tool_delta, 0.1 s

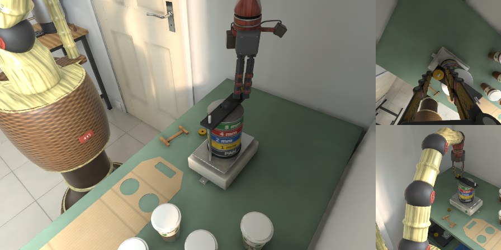R 121 418 586, -1 100 0, -3 0 -100, 38. Base. Camera 675, -5 69 72, 100 7 0

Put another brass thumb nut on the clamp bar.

R500500500500500489500
